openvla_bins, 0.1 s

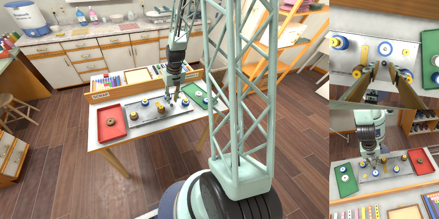R 52 -72 906, -1 64 77, 94 -25 22, 40. Camera 707, 0 -65 -76

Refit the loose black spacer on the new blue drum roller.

128 128 129 128 128 128 58
